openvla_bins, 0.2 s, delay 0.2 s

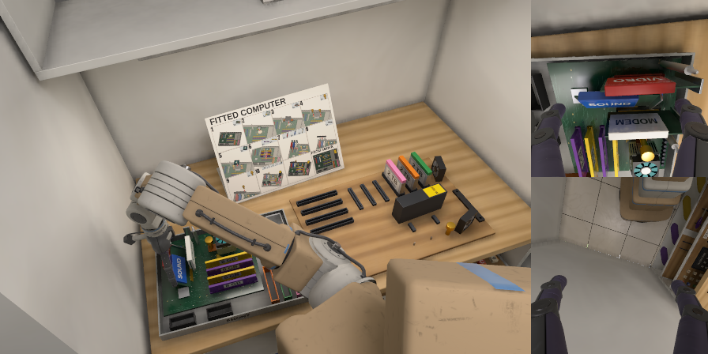R 691 303 493, 9 68 73, -53 -59 61, 126, tips 0 -74 146, 0 74 147. L -261 225 1078, 8 66 74, -24 -71 66, 126, tips 0 77 145, 0 -76 146. Base. Camera 1006, -9 -68 -73

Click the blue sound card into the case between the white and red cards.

128 128 128 128 128 128 255 128 128 128 128 128 128 129 134 135 128 128 128 255 128 128 128 128 128 128 128 128 128
